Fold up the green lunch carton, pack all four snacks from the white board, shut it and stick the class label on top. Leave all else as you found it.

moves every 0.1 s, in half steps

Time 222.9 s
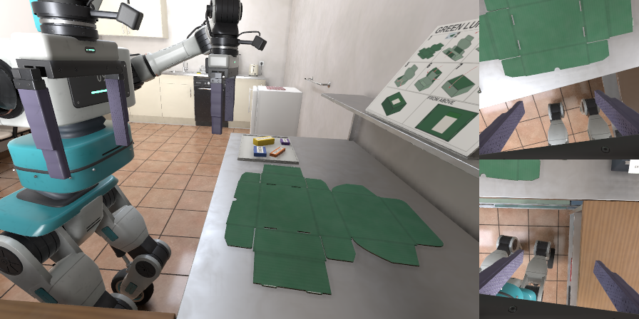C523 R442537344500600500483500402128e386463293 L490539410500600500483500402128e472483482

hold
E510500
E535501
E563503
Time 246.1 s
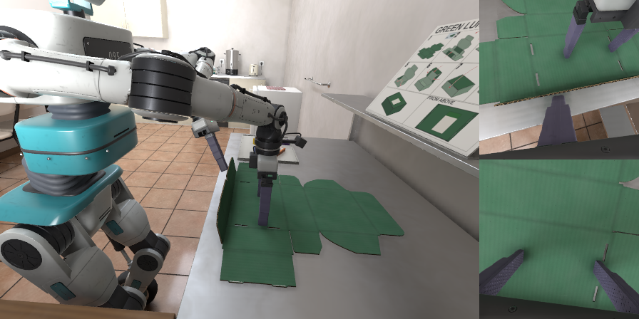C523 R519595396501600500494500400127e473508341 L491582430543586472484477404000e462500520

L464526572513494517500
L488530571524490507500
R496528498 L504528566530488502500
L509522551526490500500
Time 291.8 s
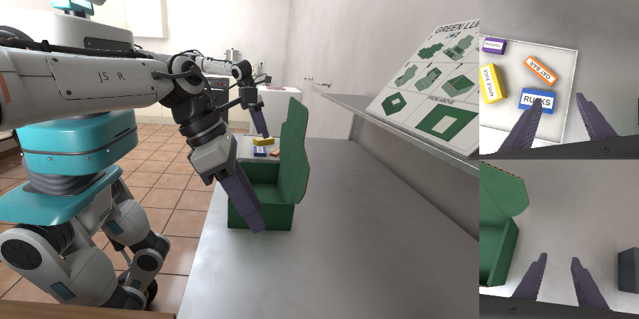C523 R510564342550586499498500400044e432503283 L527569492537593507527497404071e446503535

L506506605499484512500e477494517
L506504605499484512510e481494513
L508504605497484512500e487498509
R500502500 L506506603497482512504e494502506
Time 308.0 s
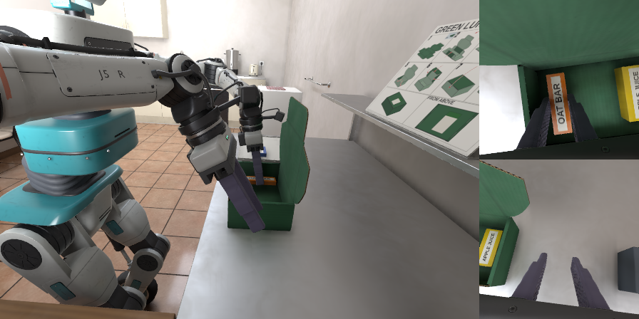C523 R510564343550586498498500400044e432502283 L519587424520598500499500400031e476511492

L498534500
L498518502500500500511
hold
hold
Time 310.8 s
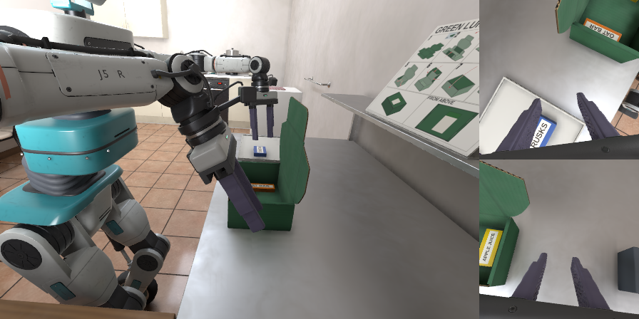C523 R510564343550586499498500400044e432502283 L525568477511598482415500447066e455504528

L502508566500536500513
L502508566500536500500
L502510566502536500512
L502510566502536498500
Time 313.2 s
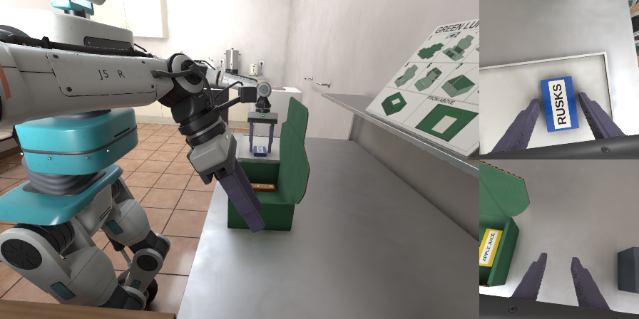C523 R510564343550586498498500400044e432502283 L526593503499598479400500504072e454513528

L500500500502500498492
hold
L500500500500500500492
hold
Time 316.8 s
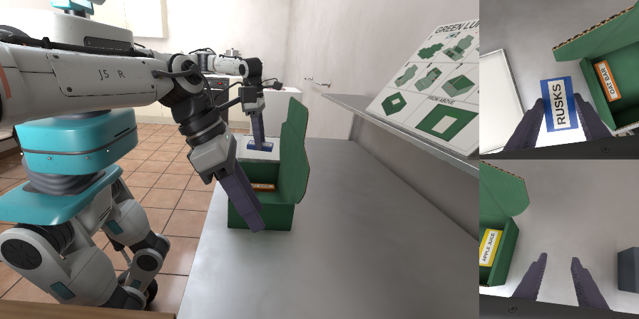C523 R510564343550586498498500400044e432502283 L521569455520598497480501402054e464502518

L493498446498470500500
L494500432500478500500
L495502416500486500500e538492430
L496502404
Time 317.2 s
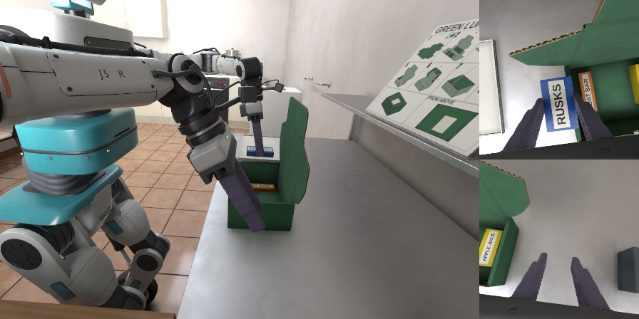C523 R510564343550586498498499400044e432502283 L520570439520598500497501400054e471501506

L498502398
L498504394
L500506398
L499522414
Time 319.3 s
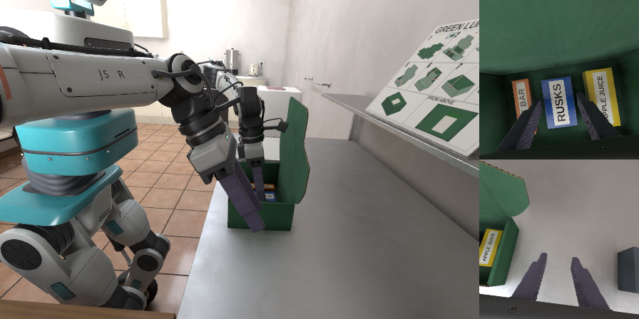C523 R510564343550586498498500400044e432503283 L519589407520598500498500400065e479512476

L500420502
Re500500498 L501412510e501450514
L501418520500500498500
L501442544500500496500
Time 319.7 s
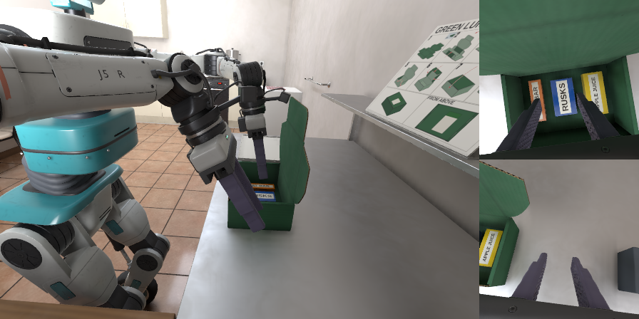C523 R510563343550586499498500400044e432503283 L519572409521598500498500400065e479502480

L504466570500500494500
L505484590500500492500
L504494600500500492500e473490593
L504498602500500492500
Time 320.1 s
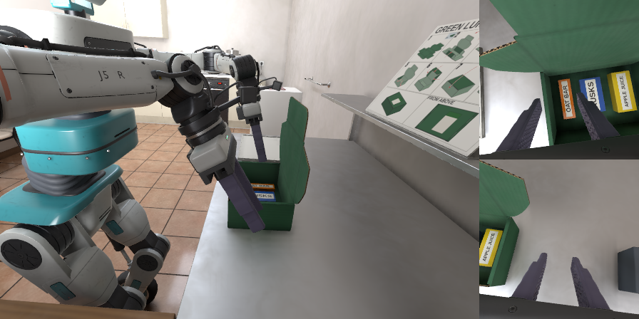C523 R510564343550586499498500400044e432503283 L520567431528596500498500400065e475500498

L506498603500500492500
L508498605500500492500
L510500605500500492500
L512502603500500492500
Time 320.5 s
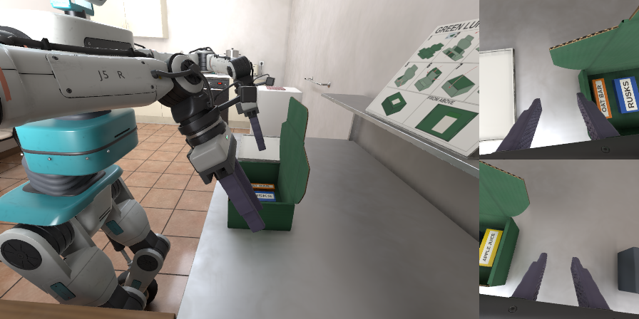C523 R510564343550586499498500400044e432503283 L522567454535594499498500400065e464501518

L516502603500500492505e444500565
L518504601500500492500e442498559
L522504601501500490511
L526506600501500490500
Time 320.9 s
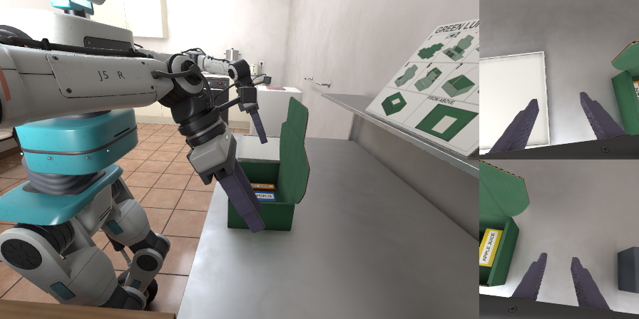C523 R510564343550586499498500400044e432503283 L527568476541591499497500400076e451502532

L530508598501500490505
L534510598501500490500
L534510598500500492506
L534510598501500490500
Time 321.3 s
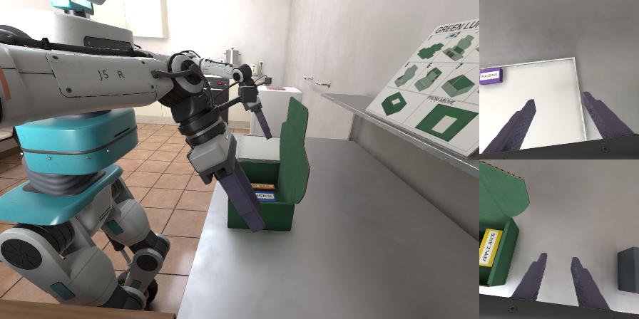C523 R510564343550586499498500400044e432503283 L534570498547588499497500400087e440504539

L534510598501500490505
L534508598501500490500e477500513
L534510596501500490506e481500509
L536510596501500490500e488504505
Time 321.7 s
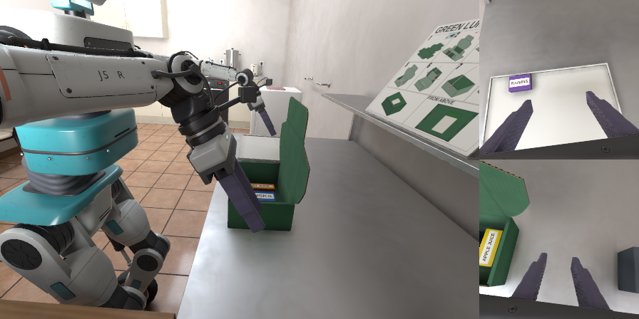C523 R510564342550586498498500400044e432503283 L542572520553585498496500400097e435505542

L534510596501500490500e496508502
L533508594501500490500e502506500
L529508586501500490500
L522506563
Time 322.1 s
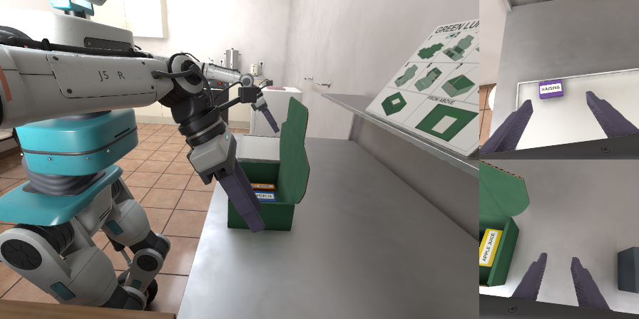C523 R510564343550586498498500400044e432503283 L549574539559581498496500400097e435506542

L514504539500498496503
L509500519
hold
hold
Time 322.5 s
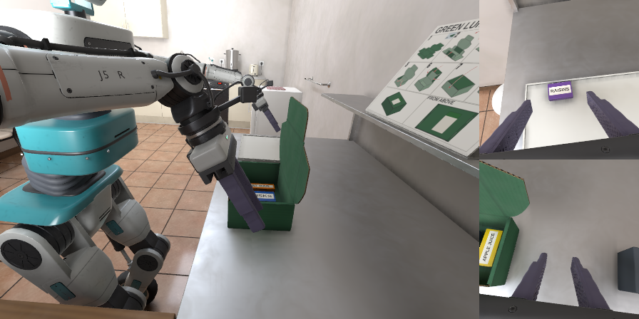C523 R510564343550586498498500400044e432503283 L550574543560580498497500400101e436507541

hold
hold
hold
L508514498500500500492
L520530497
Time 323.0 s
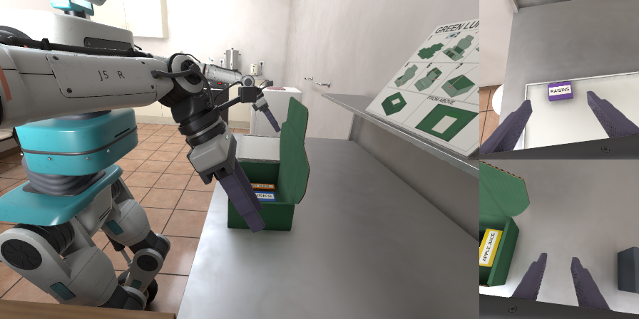C523 R510564343550586498498500400044e432503283 L551575543560580498497500400100e437507541

L532548496
L540558496
L540556498500500498492
L536546500
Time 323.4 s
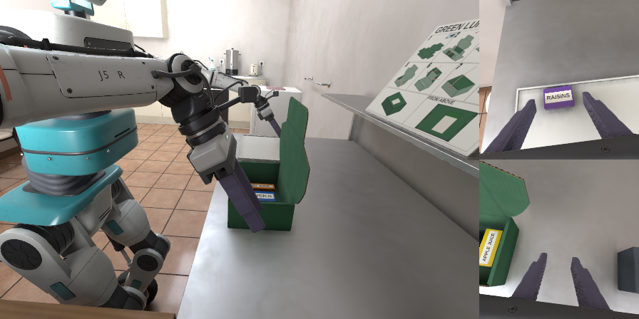C523 R510564343550586498498500400044e432503283 L558586542560580498496500400085e446513534

L524532499502498498493
L514518499
hold
L502500500500500500500
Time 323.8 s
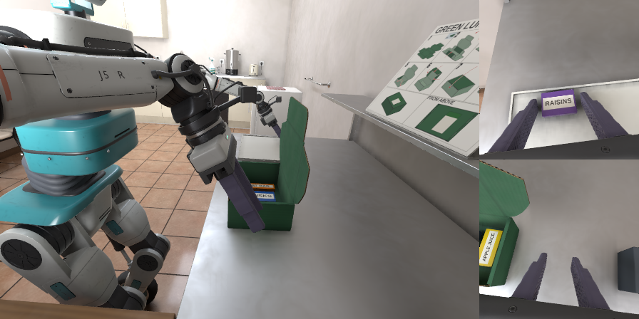C523 R510564343550586498498500400044e432503283 L562592542560580499497501400077e450517530

hold
L500500500500500500492
hold
L498500502500500500492
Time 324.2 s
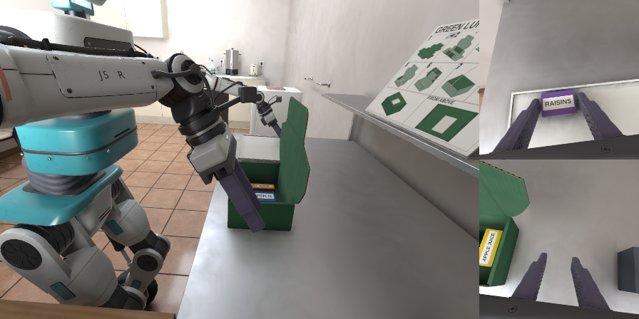C523 R510564343550586498498500400044e432503283 L562592542560580499497501400069e451517530

hold
L500500500500500500492
hold
hold
hold
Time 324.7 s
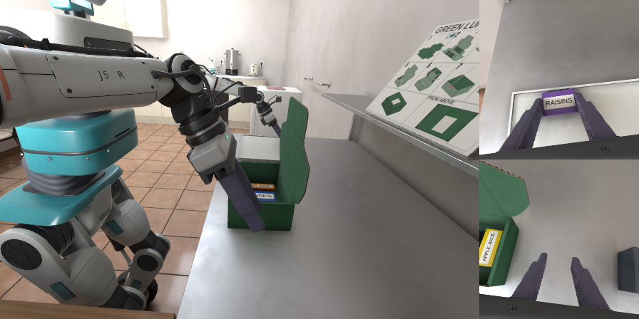C523 R510564343550586498498500400044e432503283 L562592542560580499497501400059e450517531

L500486500500500500492
L500472498
L495454490
L487444475e481460523
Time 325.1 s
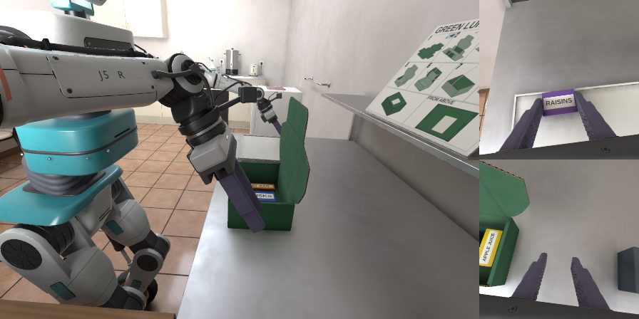C523 R510564343550586498498500400044e432503283 L562586541561580499497501400059e449514533

L475448450e470462528
L462462428e460472530
L455474415e460478526
L451480407
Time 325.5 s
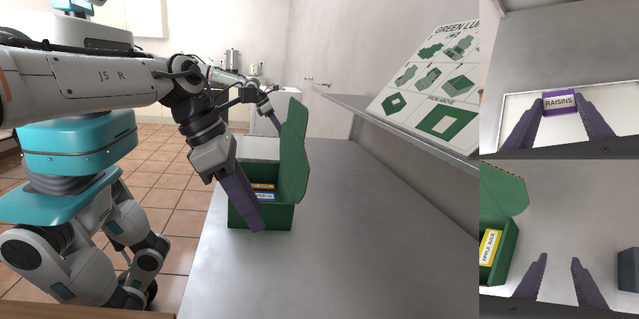C523 R510564343550586498498500400044e432503283 L556577529561579499498501400059e441507539

L452484405
L452484405
L452482405
L452482403
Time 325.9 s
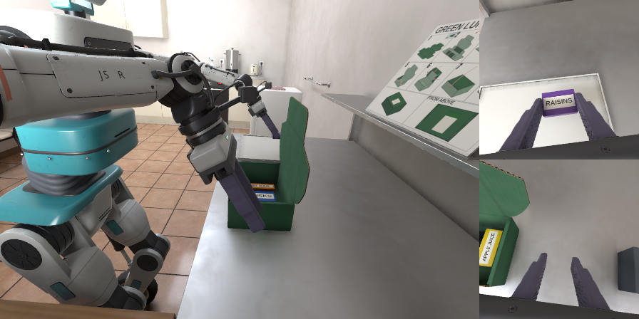C523 R510564343550586498498500400044e432503283 L543573506561579499497501400059e437505541

L452484403
L452486405e519490491
L454486403
L458488401
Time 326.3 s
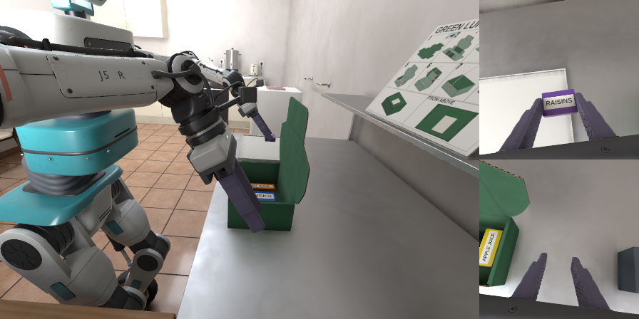C523 R510564343550586498498500400044e432503283 L533569485561579499497501400059e440504539

L462494400
L466498398
L468500398
L470500398e566500442
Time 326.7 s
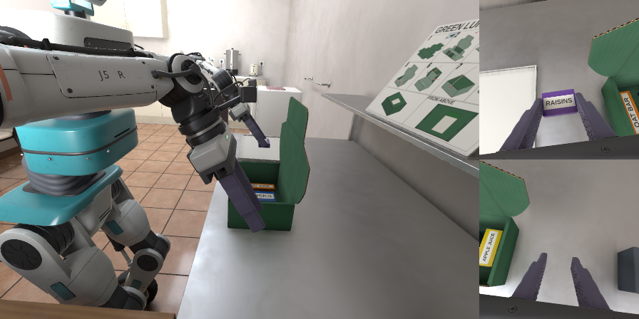C523 R510564343550586498498500400044e432503283 L526568465561580499497501400059e452506531

L474500394e568498432
L482500395e569504416
L488502393e566506408
L494502393e558508403
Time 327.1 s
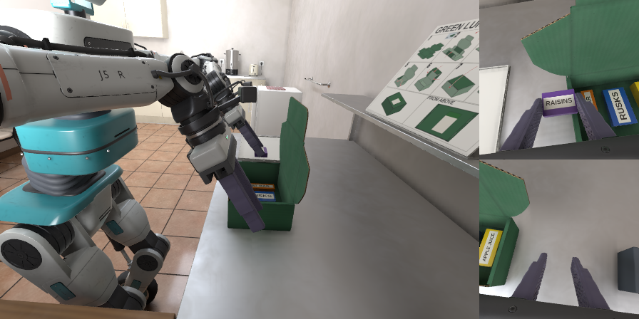C523 R510564343550586498498499400044e432503283 L520569439560580499498501400059e467506513

L496502394498500500500e550506399
Re500494500 L498504394
L500512402
L499524416
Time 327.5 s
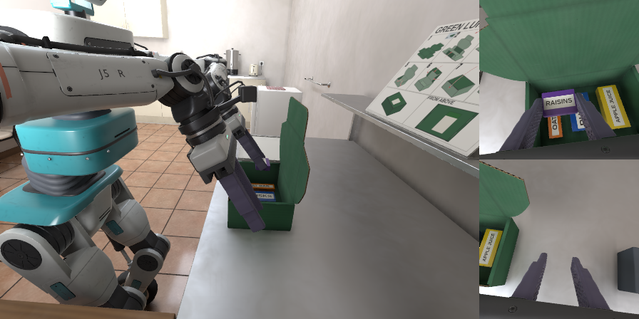C523 R510563343550586498498500400044e432502283 L520570416560580499498501400059e477507491

L497550442
L498568468
L499572488
L500560498
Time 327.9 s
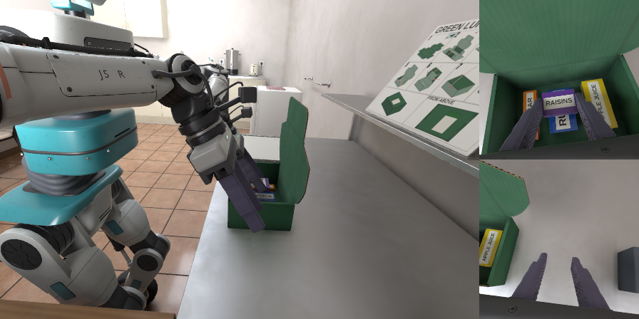C523 R510564343550586498498500400044e432502283 L520583407560580499498500400059e477516482

L500540502
L500520500500500500511
hold
hold
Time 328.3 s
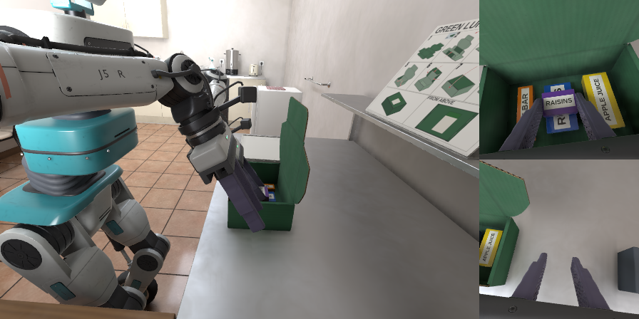C523 R510564343550586498498500400044e432502283 L520588407561580499498500400059e477519481

hold
hold
hold
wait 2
R502496502500494500500 L500486500
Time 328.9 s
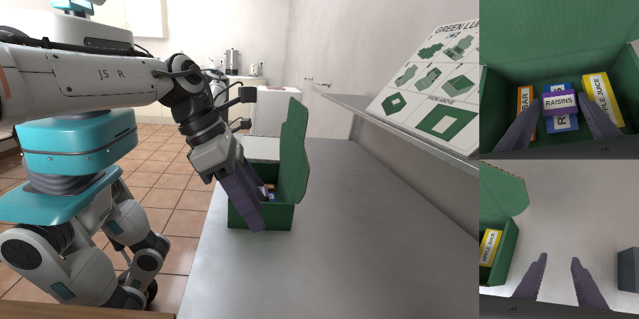C523 R510564343550586498498500400044e432502283 L520588407560580499498500400070e477519481

R506492502502488498500 L500468500
R508484504504480496500 L500444502e506464504
R510480507504472496500 L498426504500502502500e505454510
R514476509504468496500 L499424514502508502500e500456526
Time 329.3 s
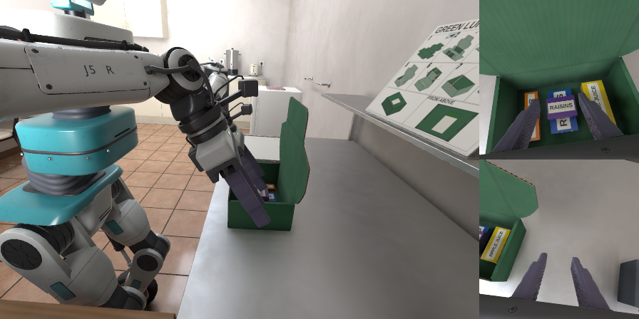C523 R512561344552585508513502401044e428502281 L519577408560580498497500400070e478512483

R516476509504466496500 L497436524504516502500e495462546
R516476509504464496500 L496454538504524504500e488466565
R514476509504464496500 L493468546506530506500e481468579
R514474509504464494500 L493472550506534504500
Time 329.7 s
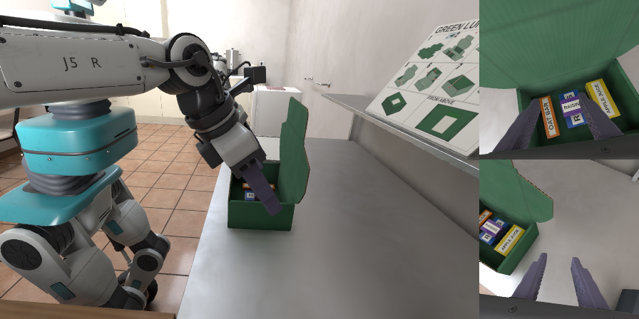C523 R515555345549583524539504408044e425502280 L518566415557582491480503402070e475504496

R516472509504464494500 L493472552506534504500
R515474509504464494500 L493474552506534506500
R514476509504466496500 L495474552506534506500
R516476509504466496500e514494507 L495474552506534506500
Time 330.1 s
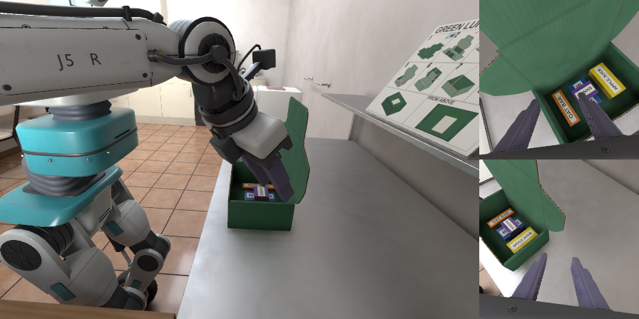C523 R518549347544581540562505422044e426502280 L517560427550584480454506411070e467500514

R516478509504464494500 L495474552506534504500
R520482507504464494500 L497472548506534504500
R522486505504464496500 L501468546506534506500
R528488504504464494500 L510464543506534506500
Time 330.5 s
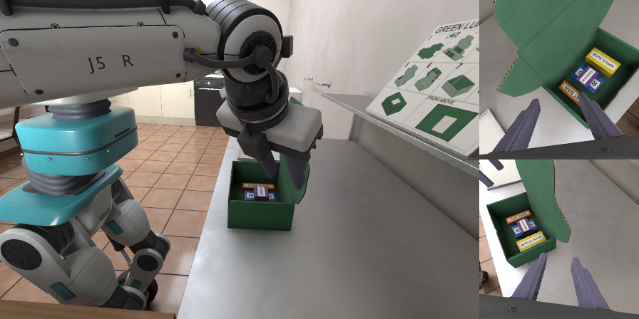C523 R523545349533578554581505442044e432502283 L516553437540587471433507426070e458497525

R528490504504466494500 L514462541506534506500
R528494504504466494500 L516460539506534504500
R528496506504464494500 L516458537506534504500
R527500510504464496500 L516458537506534504500
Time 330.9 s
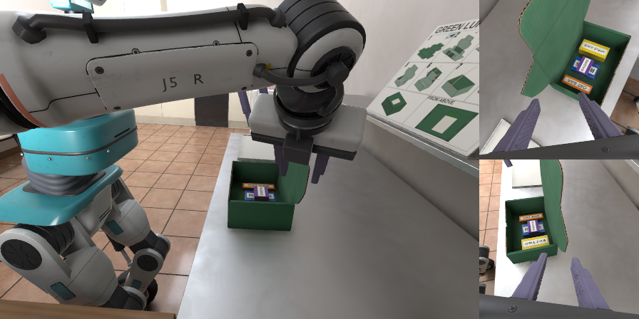C523 R529543350520574564594504467044e443504290 L520544446528589465416506447070e455496528

R525504512504466496500 L518460537506534504500
R523508515504468494500 L524464531508534504500
R519510515502470494500 L531470520508534504484e528480468
R515508511502478496500 L540478506506534504500
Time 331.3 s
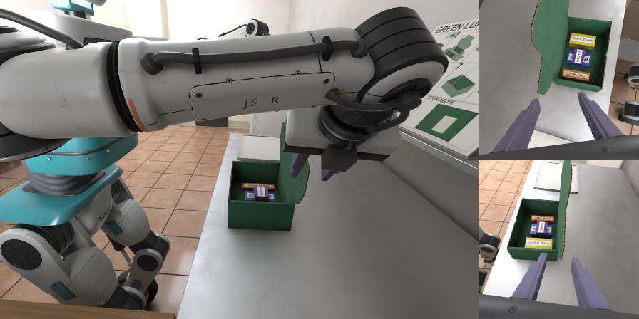C523 R533545353505571570600501492044e456505302 L525536453515592464404504471070e458492524

R510504507500486498500 L546488497506534504474
R504502502500494498500 L545498485506532504500
R502502500 L539504478506530504500
L529508480504522502500
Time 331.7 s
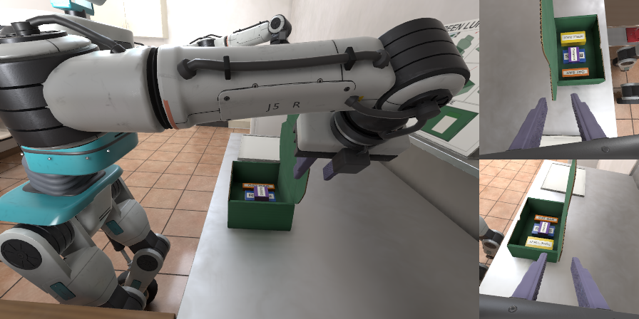C523 R535545354501571571600500498044e459505307 L534535450502593464400500496044e469491509

L519508487502512500500
L508506494502506498500
L504502498
hold
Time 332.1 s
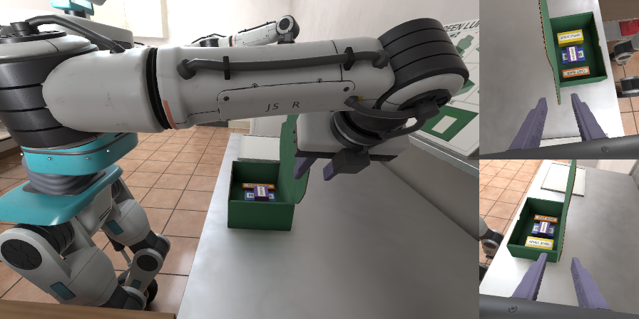C523 R535545354501571571600500498044e459505307 L537536448499594466400500503044e471491503

hold
R503512514500500502493 L502518494500498502493
R504528528500500504478 L505538488500498504478
R506544542500500506500 L505558480502500506500
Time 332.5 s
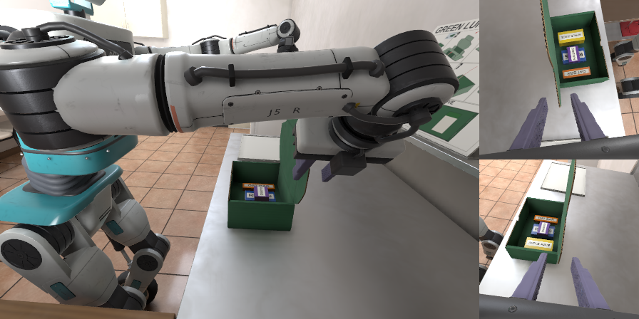C523 R535548357500571571600501498044e460506308 L537540447498594466400499502032e472493502

R507548549500500506500e516516527 L505564476502500506500
R504540542500500504500e511510519 L503552480
R500526526 L501534488
R499512512 L498516494
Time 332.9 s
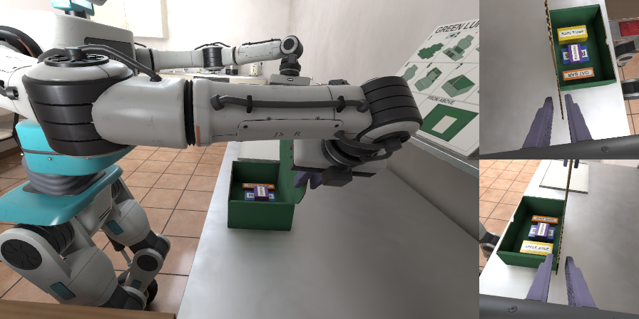C523 R536557366498571570600505498022e463509312 L538551443496594466400496502022e474498499

hold
hold
R500500500500500500478 L500498502500498500478
L500498500
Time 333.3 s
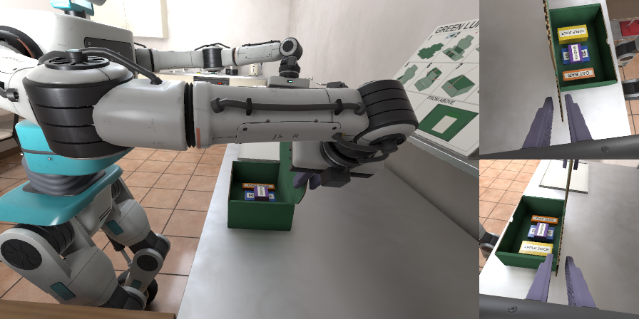C523 R536557366498571571600505498022e463510312 L538552443496594466400496501022e474498499

hold
hold
hold
L500500500
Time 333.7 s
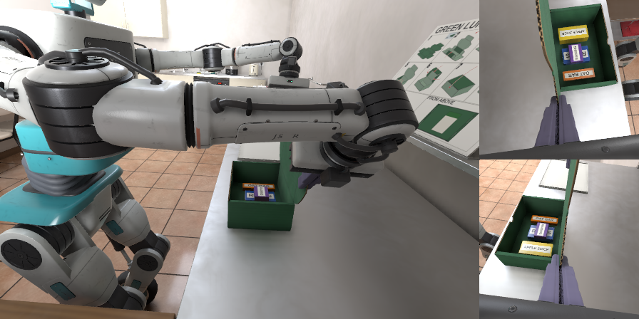C523 R536557366498571571600504498002e463510312 L538551443496594466400496501002e474498499

R498500500500502500500
R498500500500508500500 L498500500500494500500e498494508
R496500500500516500500 L494500498500484500500e491490519
R490500501500524500500 L490500497500474500500
